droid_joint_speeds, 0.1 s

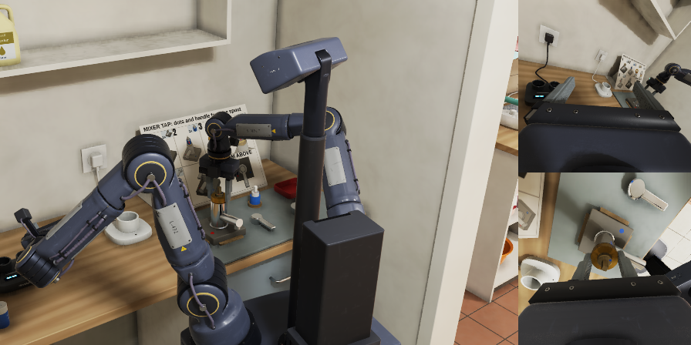R joints -3 48 37 72 136 -83 94, 533 -50 956, -1 0 -100, -76 -65 1, 47. L joints 67 -1 -9 115 78 90 69, 335 448 1090, 93 -36 -7, -31 -86 40, 110. Torso joints 454. Base. Camera -1034 662 1843, 80 -43 -42, -46 -89 4

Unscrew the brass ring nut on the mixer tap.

[0.17, 0.10, 0.33, 0.00, -0.25, -0.12, -1.95, 0.66, 0.00, 0.00, 0.00, 0.00, 0.00, 0.00, 0.00, 0.00, 0.000, 0.000, 0.000, 0.00]
